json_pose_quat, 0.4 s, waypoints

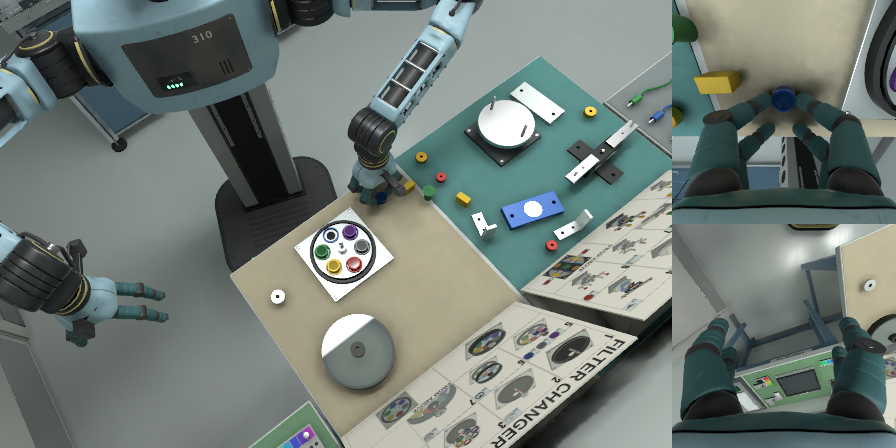R 527 -214 234, 0 0 -100, 0 100 0, 112, tips 19 -66 131, 19 66 131, -19 66 131, -19 -66 131. L 332 271 17, 0 0 -100, 34 -94 0, 23, tips 19 19 132, 19 -20 132, -19 -18 131, -19 18 131. Base. Camera 827 139 995, -41 3 -91, 28 96 -10
{"right": {"position": [0.527, -0.214, 0.234], "rotation": [0.001, 0.000, -1.000, 0.000], "gripper": 0.112, "thumb": [0.019, -0.066, 0.131], "index": [0.019, 0.066, 0.131], "middle": [-0.019, 0.066, 0.131], "ring": [-0.019, -0.066, 0.131]}, "left": {"position": [0.332, 0.271, 0.017], "rotation": [0.002, 0.985, 0.174, 0.000], "gripper": 0.023, "thumb": [0.019, 0.019, 0.132], "index": [0.019, -0.020, 0.132], "middle": [-0.019, -0.018, 0.131], "ring": [-0.019, 0.018, 0.131]}, "base": [0.000, 0.000, 0.000]}

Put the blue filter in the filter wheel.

{"left": {"position": [0.332, 0.270, 0.019], "gripper": 0.005, "thumb": [0.019, 0.008, 0.127], "index": [0.019, -0.002, 0.125], "middle": [-0.019, -0.004, 0.125], "ring": [-0.019, 0.004, 0.125]}}
